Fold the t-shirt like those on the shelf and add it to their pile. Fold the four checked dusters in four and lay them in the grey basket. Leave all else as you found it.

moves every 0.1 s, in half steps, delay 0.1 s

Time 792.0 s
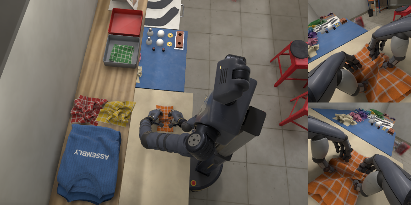C567 R534945402468595505485490598025t517534621i521570624m504578624r488580622l473579609e617862402 L515945403533595502476510403036t517474623i521425625m504421625r488420622l473421609e497839335

R504506495t499497501i500498500r499489500l500493500 L498508493502500501500t500491499i500507500m500507500r499502500l500506500e504506493
R504506493500500500500t499495502i500500501r499493500 L496506492t500497500i500505500m500506500r499502500l500507500e502504494
R504506493t499492502i500503501m500500501r499496500l499500500e492502504 L495506490500498500500t499503502i500502500l500506500e502504494
R504506495t499489502i500505501m500501501r499500500l500504500e494502506 Lt499505502m500503500r499501500l500506500e503502497
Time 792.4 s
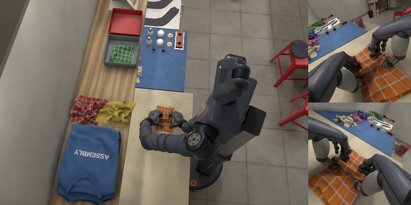C567 R534945401467594507485487598022t516533622i521568625m504572624r488573622l473571609e616862403 L516945403532595504476512404016t517461621i521433624m504428624r488420621l473427609e498840333

Rt499489502i500505501r499501500l500505500e497502503 L495506496500498500500t499506502i500499500
R504506499498502499500m500501500 Lt499505502i500499501r499500500l500503500
Rt500493501r499500499 Lt499505502i500498501r499500500
Rt499493501 Lt499505502m500501501
